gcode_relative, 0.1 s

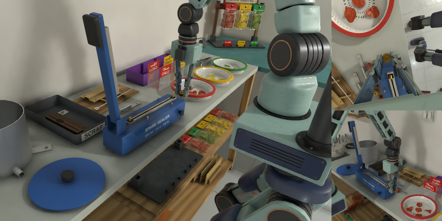R 397 -101 870, -1 0 -100, -100 0 1, 23. Base. Camera -65 735 1307, 47 -74 -49, -82 -57 7

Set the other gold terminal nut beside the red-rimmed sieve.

G91 G1 X-0.2 Y0.1 Z-17.8 A0.0 B0.0 C0.0 S18.7
